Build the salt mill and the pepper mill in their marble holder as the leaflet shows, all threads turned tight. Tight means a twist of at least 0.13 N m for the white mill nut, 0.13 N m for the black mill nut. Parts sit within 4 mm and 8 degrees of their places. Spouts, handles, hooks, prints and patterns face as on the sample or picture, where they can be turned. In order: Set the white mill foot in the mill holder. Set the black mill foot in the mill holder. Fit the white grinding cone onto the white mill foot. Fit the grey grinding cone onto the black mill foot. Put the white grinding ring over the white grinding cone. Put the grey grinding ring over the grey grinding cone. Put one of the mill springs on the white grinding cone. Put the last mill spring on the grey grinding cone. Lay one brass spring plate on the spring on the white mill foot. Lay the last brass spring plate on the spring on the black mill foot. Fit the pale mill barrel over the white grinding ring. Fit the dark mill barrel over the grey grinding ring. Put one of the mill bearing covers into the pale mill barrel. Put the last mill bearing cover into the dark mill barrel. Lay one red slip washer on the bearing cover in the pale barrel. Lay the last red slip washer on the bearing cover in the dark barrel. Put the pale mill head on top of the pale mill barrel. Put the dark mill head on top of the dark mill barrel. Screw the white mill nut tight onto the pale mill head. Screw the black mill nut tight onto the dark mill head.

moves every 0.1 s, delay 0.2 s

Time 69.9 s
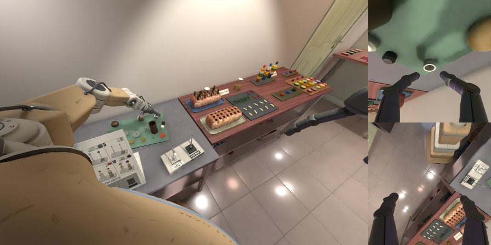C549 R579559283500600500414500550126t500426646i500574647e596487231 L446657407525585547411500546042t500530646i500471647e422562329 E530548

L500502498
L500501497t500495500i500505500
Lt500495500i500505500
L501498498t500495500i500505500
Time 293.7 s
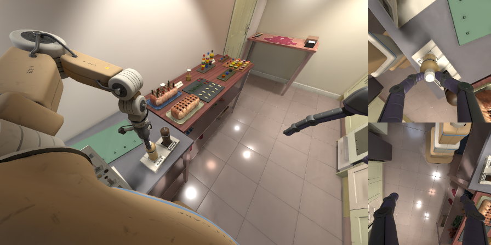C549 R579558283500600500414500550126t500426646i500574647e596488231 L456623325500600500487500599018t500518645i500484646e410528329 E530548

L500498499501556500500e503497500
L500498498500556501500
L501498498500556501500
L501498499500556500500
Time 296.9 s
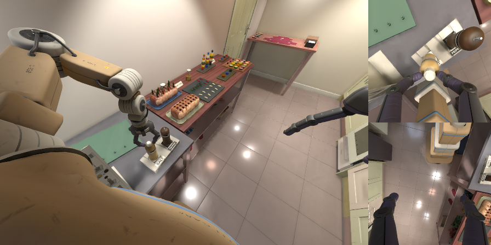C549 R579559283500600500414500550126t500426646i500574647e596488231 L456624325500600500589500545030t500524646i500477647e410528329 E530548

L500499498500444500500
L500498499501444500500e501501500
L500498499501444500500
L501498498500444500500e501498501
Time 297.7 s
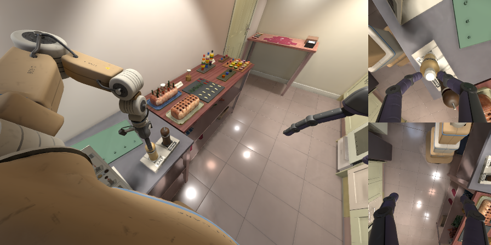C549 R579559283500600500414500550126t500426646i500574647e596488231 L456624325500600500439500579030t500524646i500477647e410529330 E530548

L500498498501443500500e502498500
L500499498501443500500
L500498498500444500500
L501498498500445500500
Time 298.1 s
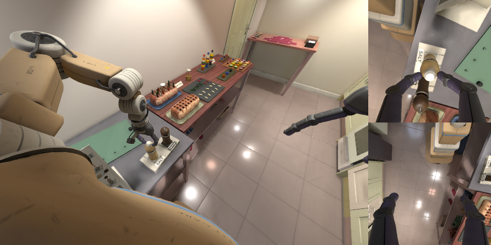C549 R579558283500600500414500550126t500426646i500574647e596487231 L456622325500600500400500508030t500524646i500477647e410528329 E530548

L500499499500444500500t500499500i500502500
L500499499500444500500t500496500i500505500e501498501
L500499498500444500500
L501498498501461500500t500496500i500505500
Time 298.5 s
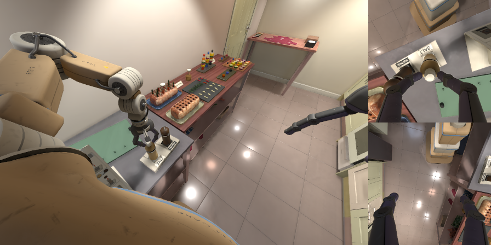C549 R579558283500600500414500550126t500426646i500574647e596487231 L456623325500600500420500440029t500523646i500478647e410530329 E530548

L501498498500483500500t500496500i500505500
Lt500499500i500503499
Lt500494498i500510496
L500499499t500489496i500517493
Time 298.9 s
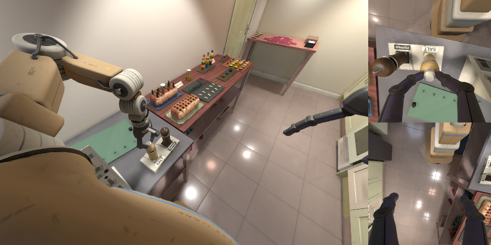C549 R579559283500600500414500550126t500426646i500574647e596488231 L456623325500600499455499411022t500520646i500481647e410530329 E530548

L500499499501516500500t500487495i500520492
L500498498501539500500t500486495i500520492
L501498498500552500500t500489496i500515494
L501498498500556500500i500514495e502496501
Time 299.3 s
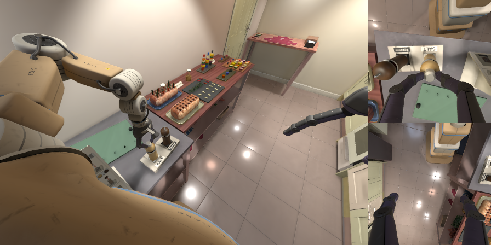C549 R579559283500600500414500550126t500426646i500574647e596488231 L456624325500600500433500426018t500519646i500484646e410530329 E530548

L500498499500556500500t500488496i500517494
L500498499500556500500t500487495i500519492
L500498498500555500500t500486494i500522490
L500498498500556500500
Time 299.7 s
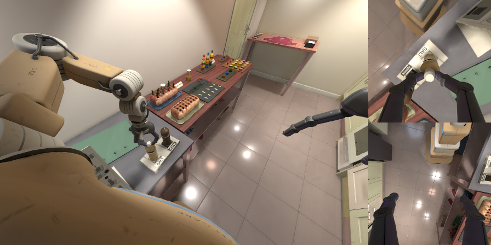C549 R579560283500600500414500550126t500426646i500574647e597488231 L456624325500600500401500489018t500518646i500483646e410530329 E530548

L500498498500557501500e504498501
L501498498500556501500
L501498498500556500500e503496501
L501498499500556500500
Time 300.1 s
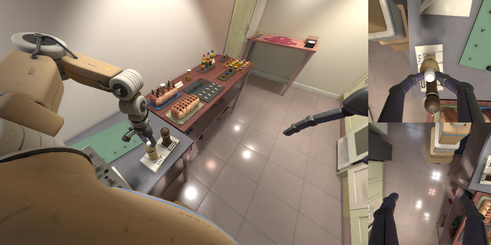C549 R579559283500600500414500550126t500426646i500574647e597487231 L456623325500600500425500566018t500518645i500483646e410529329 E530548

L500499499500557500500
L500498498500556500500
L500498498500555500500e501498500
L500499499500556500500
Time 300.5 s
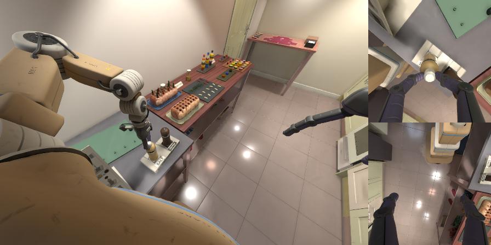C549 R579559283500600500414500550126t500426646i500574647e597488231 L456624325500600500498500600018t500518645i500483646e410529330 E530548

L501498499500555500500
L501498498500556500500e502498501
L500498498500556500500
L500499499500555500500
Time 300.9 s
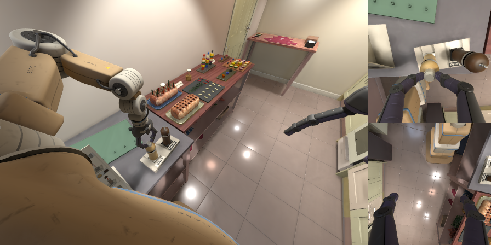C549 R579559283500600500414500550126t500426646i500574647e596488231 L456623325500600500579501561018t500518645i500483646e411528330 E530548

L500499499500556500500e502498500
L500498498500556500500
L501498498500556500500
L501498498500555500500
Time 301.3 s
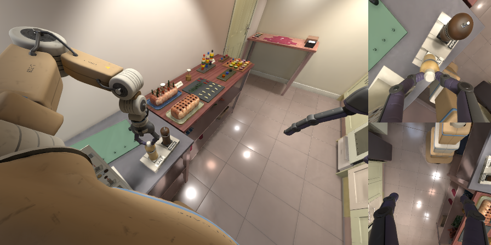C549 R579558283500600500414500550126t500426646i500574647e596487231 L456623325499600500600501493018t500518645i500483646e411527330 E530548

L500498498500555500500e502497501
L500499498500555500500t500487495i500519492
L501499499500556500500t500494498i500509497
L500498498499556500500t500501500i500499500
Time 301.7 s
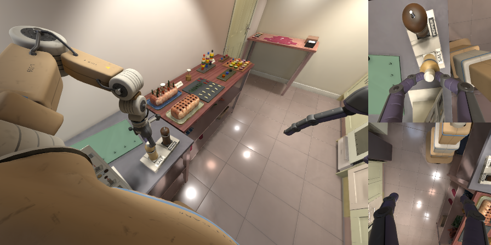C549 R579559283500600500414500550126t500426646i500574647e596488231 L456624325499600500563500422018t500518645i500483646e411528330 E530548

L500498498499539500500t500503500i500498500e501498500
L500499499500518500500t500504500i500496500
hold
L501498498
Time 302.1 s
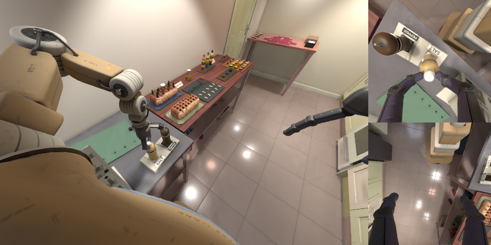C549 R579559283500600500414500550126t500426646i500574647e596488231 L456624325500600500501500400024t500521646i500481646e411527330 E530548

Lt500501500i500498500
Lt500501500i500498500
L500498498500484499500
L500498498500461499500t500501500
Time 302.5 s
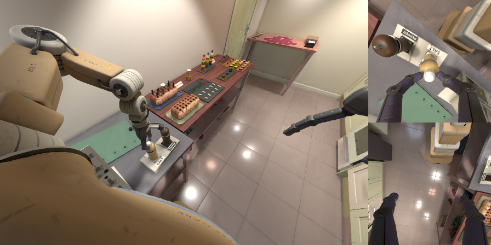C549 R579559283500600500414500550126t500426646i500574647e596488231 L456624325499600500501500400029t500523646i500478646e411527330 E530548

L500498498500448500500
L500498498500445500500e501499500
L501498498501443500500
L500498498500445500500
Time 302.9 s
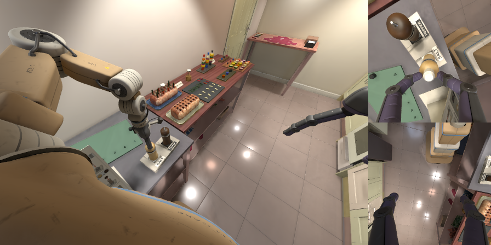C549 R579559283500600500414500550126t500426646i500574647e596488231 L456624325500600499556499417030t500524646i500477646e410528329 E530548

L500499499500445500500
L500499499500443500500e502500501
L501498499500445500500
L501498498500444500500
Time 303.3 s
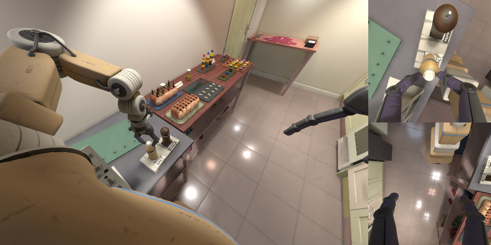C549 R579559283500600500414500550126t500426646i500574647e596488231 L456624325500600500600500495030t500524646i500477646e410528329 E530548

L500499498500444500500
L500499498500444500500e502499500
L500498498500445500500
L501498498500445500500
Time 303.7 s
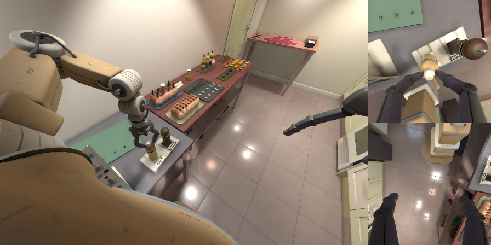C549 R579558283500600500414500550126t500426646i500574647e596488231 L456623325501600500570500571030t500524646i500477646e410528329 E530548

L501498499500444500500
L500499499500444500500e502501501
L500499499500444500500
L500498498500445500500
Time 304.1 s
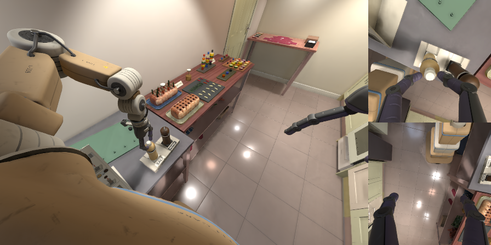C549 R579558283500600500414500550126t500426646i500574647e596487231 L456623325500600500505500600030t500524646i500477646e410528329 E530548

L500498498500445500500e501499501
L501499498500444500500
L501499499500443500500
L500498498500445500500
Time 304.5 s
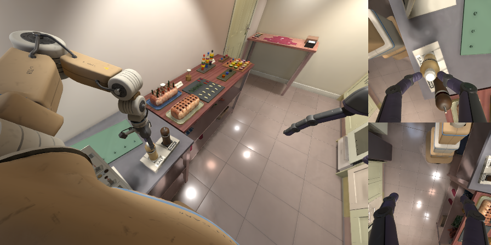C549 R579559283500600500414500550126t500426646i500574647e597488231 L456624325500600500423500563030t500524646i500477646e410529329 E530548

L500498498500445499500e500501499
L500499498500444499500
L500498498500444500500
L501498499500444500500t500499500i500502500e502500501
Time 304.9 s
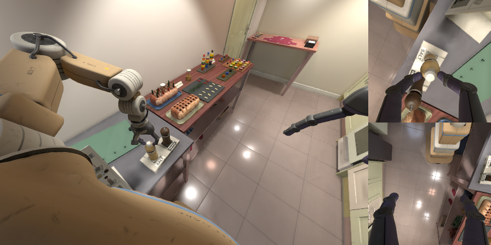C549 R579558283500600500414500550126t500426646i500574647e596488231 L456623325500600500401501486030t500524646i500477646e409529329 E530548

L501499499500445500500t500496500i500505500
L500498498500446500500
L500498498500461500500t500496500i500505500
L500499498500482500500t500496500i500505500
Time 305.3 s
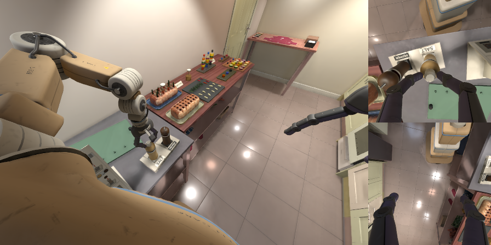C549 R579558283500600500414500550126t500426646i500574647e596487231 L456623325500600500443500418024t500521646i500480646e409530329 E530548

Lt500496500i500499500
Lt500492497i500513495
Lt500481491i500531484
Lt500471484i500545471
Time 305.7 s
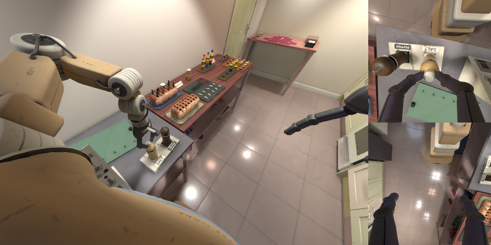C549 R579558283500600500414500550126t500426646i500574647e596487231 L456623325500600500457500410022t500518646i500480647e409530329 E530548

L501498499500502500500t500470483i500544471
L501498498500515500500t500470483i500543471e503497501
L501498498500530500500t500474487i500538478
L500498498500538500500t500480491i500530485
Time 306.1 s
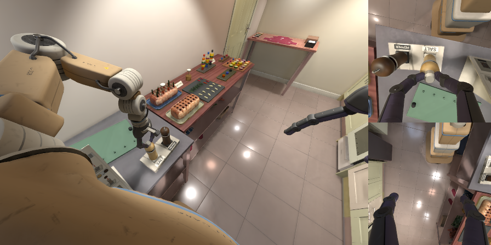C549 R579558283500600500414500550126t500426646i500574647e596487231 L456623325500600500449500414015t500516645i500484645e410530329 E530548

L500498498500539500500t500485494i500523490
L500498498500539500500e502497501
L500498499500537500500t500482492i500528486
L500499499501536500500t500478489i500533482
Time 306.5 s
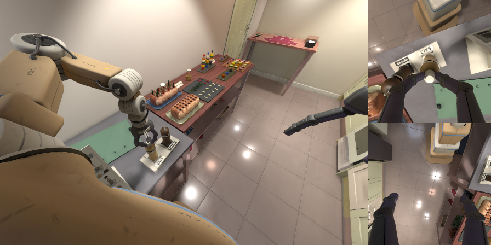C549 R579559283500600500414500550126t500426646i500574647e596488231 L456624325500600500410500456017t500517645i500484646e410530329 E530548

L501499498500536500500t500475487i500536479
L500498498500537500500t500480491i500530485
L500498499500537500500t500485494i500524489
L500498499501537500500e503498500
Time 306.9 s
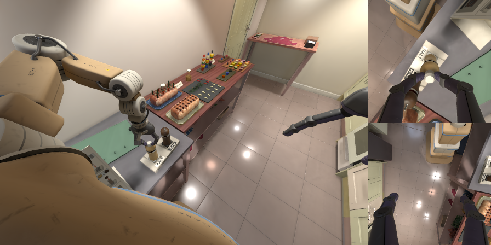C549 R579559283500600500414500550126t500426646i500574647e597488231 L456624325501600500400501509016t500517645i500484646e409531329 E530548

L500498498501537500500t500482492i500528486
L501498498500537500500t500486495i500522491
L501499499500536501500t500483493i500526488
L501499499500537501500e504498502
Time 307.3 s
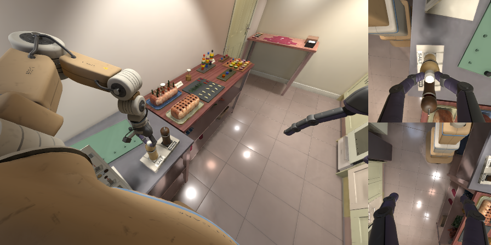C549 R579558283500600500414500550126t500426646i500574647e596488231 L456623325501600500416501555017t500517645i500484646e409529329 E530548

L501498498500537500500t500486494i500521491
L500499498501537500500
L500499498501537500500e502498501
L500499499500537500500t500484493i500524489
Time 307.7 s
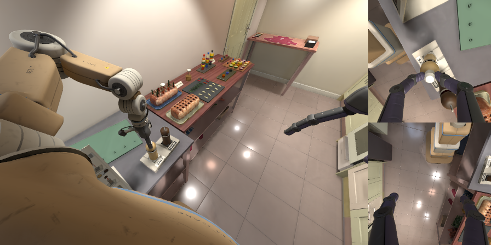C549 R579558283500600500414500550126t500426646i500574647e596488231 L456623325500600500463500593017t500517645i500484646e410529329 E530548

L501499499500537500500
L501498498500537500500
L501498498500537500500t500481491i500528486
L500499499500537500500t500478489i500532482e502497500
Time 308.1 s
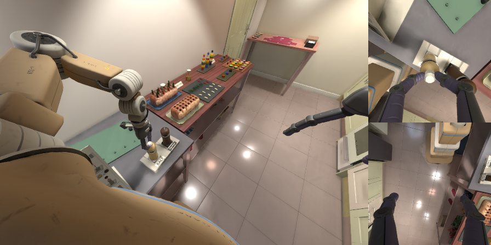C549 R579559283500600500414500550126t500426646i500574647e596488231 L456624325500600500518500598017t500517645i500484646e410529329 E530548

L500499499501538500500t500481491i500528486
L500498498501537500500t500478490i500532483
L501498498500536500500t500479490
L501498499500536500500t500485494i500524490
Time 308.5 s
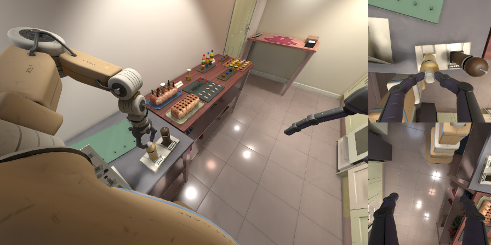C549 R579558283500600500414500550126t500426646i500574647e596487231 L456623325500600500567500574016t500517645i500484646e410528329 E530548

L500498499501537500500t500487494i500521491
L500498498501537500500t500483493i500526488e502497501
L500498498500538500500t500486494i500521491
L501499498500536500500
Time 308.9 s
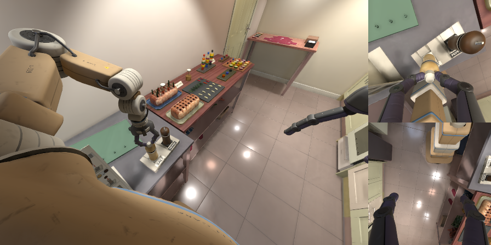C549 R579559283500600500414500550126t500426646i500574647e596488231 L456624325500600500596500528017t500517645i500484646e410528329 E530548

L501499498500537500500
L500498498500537500500
L500498498500537500500e501498500
L500499498500536500500
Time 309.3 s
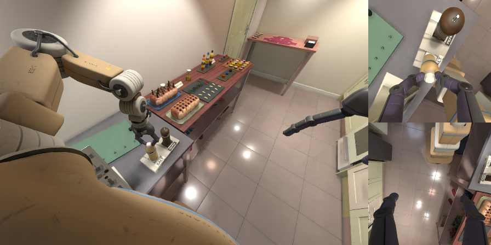C549 R579559283500600500414500550126t500426646i500574647e597488231 L456624325500600500596500473017t500517645i500484646e411528330 E530548

L501498498500537500500
L500498498500537500500
L500498499500538499500e500498499
L501498499500537499500
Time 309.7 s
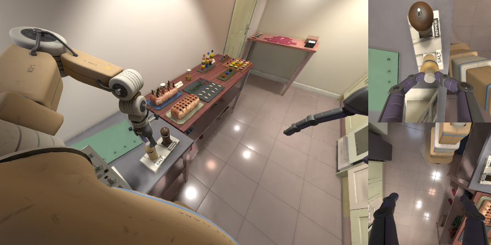C549 R579559283500600500414500550126t500426646i500574647e596488231 L456624325500600500573500432017t500517645i500484646e411527330 E530548

L500498498500492500500
hold
hold
hold
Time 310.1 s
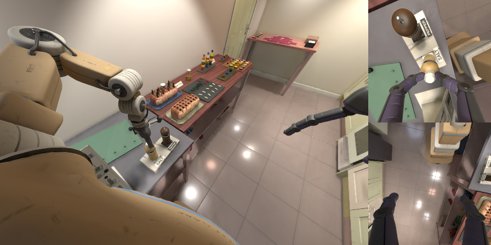C549 R579559283500600500414500550126t500426646i500574647e596488231 L456624325500600500562500421017t500517645i500484646e411527329 E530548

hold
L500498498500508500500t500482492i500526488
L500498498500517500500t500479490i500530485
L501498498500520500500t500476488i500534481
L501498499500520500500t500481491i500527487
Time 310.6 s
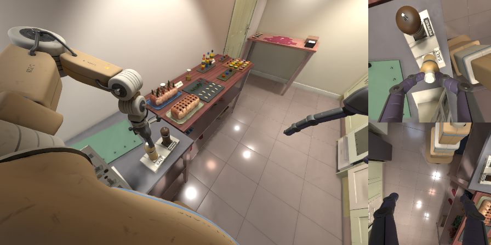C549 R579559283500600500414500550126t500426646i500574647e596488231 L456624325500600500557500418016t500517645i500484646e410527329 E530548

L500498499500520500500t500486494i500520491
L500498498500519500500t500483492i500525488
L500498498500512500500t500479490i500530485
L501498498500504500500t500476488i500534481
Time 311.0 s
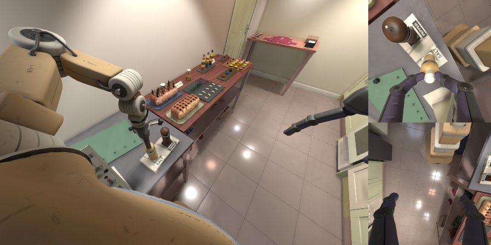C549 R579559283500600500414500550126t500426646i500574647e596488231 L456624325500600500533500406016t500517645i500484646e410527329 E530548

Lt500473486i500537478
Lt500471484i500541474
L500498498500501500500t500470483i500542472
L500498498500505500500
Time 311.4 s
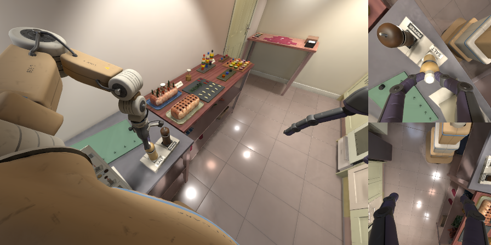C549 R579559283500600500414500550126t500426646i500574647e596488231 L456624325500600500523500403015t500516645i500485646e411528329 E530548

L500498498500510500500
L500498498500512500500
L500498498500511500500
L500498498500507500500
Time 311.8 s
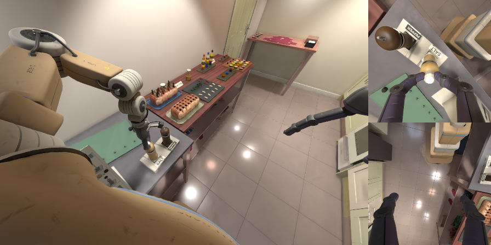C549 R579559283500600500414500550126t500426646i500574647e596488231 L456624325500600500514500401015t500516645i500485646e410528329 E530548

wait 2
Lt500477488i500534481
L501497499t500492497i500513496
Lt500501500i500499500
L501496498t500503500i500497500
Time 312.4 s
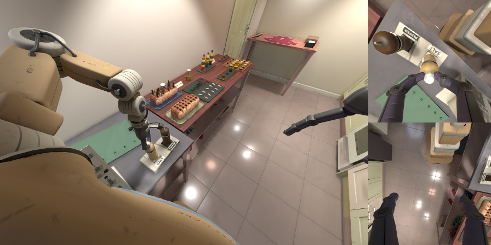C549 R579559283500600500414500550126t500426646i500574647e596488231 L456624325500600500507500400015t500516645i500484646e410528329 E530548

L500491499500499500500t500504500i500496500
L499486500500495500500
L495483504500485500500
L491482509500474501500t500502500i500497500e490491494
